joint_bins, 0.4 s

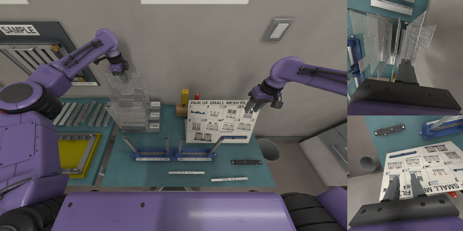R joints 157 56 17 106 -37 -86 49, 469 -375 1012, 0 0 -100, 0 100 0, 31. L joints 104 32 77 55 -44 -107 -34, 660 273 1030, 8 0 -100, 100 0 8, 2. Torso joints 745. Base. Head 0 55. Camera 121 0 1450, 58 0 -82, 0 -100 0

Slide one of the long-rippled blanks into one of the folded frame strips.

130 129 127 129 128 127 128 85 152 105 135 87 164 73 142 1 127 128 128 128 128 128
